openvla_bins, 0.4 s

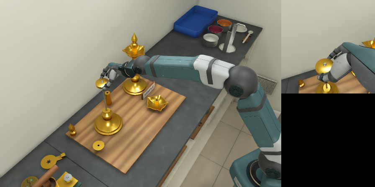R -164 -50 1098, -63 67 40, -28 -68 68, 35, tips 15 12 124, 15 79 125, 6 45 62. Base. Camera 1045, 0 -71 -71

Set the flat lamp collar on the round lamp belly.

129 143 142 128 128 128 52 128 128 128 128 128 128 128 128 128 128 128 128
